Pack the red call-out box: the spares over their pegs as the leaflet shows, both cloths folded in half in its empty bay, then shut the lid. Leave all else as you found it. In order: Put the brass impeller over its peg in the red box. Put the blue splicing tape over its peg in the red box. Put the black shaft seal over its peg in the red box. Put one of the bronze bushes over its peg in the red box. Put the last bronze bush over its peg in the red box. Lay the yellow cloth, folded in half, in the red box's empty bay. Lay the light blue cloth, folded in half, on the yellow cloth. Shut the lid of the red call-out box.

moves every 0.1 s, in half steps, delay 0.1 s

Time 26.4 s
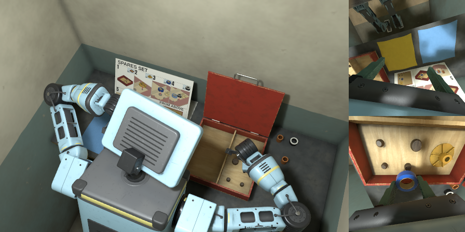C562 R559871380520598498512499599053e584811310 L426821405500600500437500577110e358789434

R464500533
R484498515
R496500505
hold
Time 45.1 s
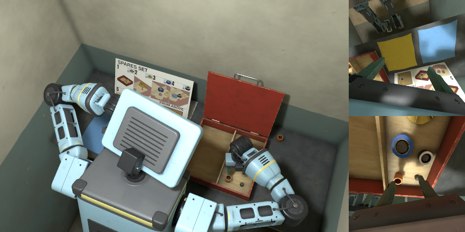C562 R545874373496598480600502494058e584813317 L426821405500600500437500577110e358789434

R525498512499538503500
R525498512498538501500
R525500512498536501500
R525500512498536501500
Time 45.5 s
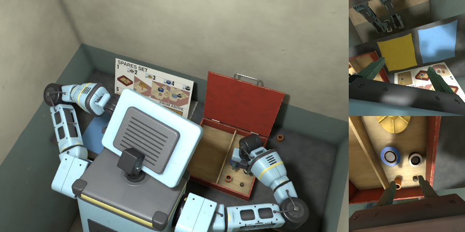C562 R550873376489598481594504466058e584813314 L426821405500600500437500577110e358789434

R526498514500538500500
R527498516501538502500
R528498518499538503500
R528498518498536501500
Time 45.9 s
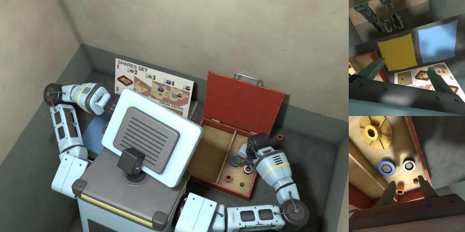C562 R556873379483597484581504442058e584814313 L426821405500600500437500577110e358789434

R526500519498536501500
R528500520499538503500e500494500
R529500522499538503500e501492504
R531498523498536501500
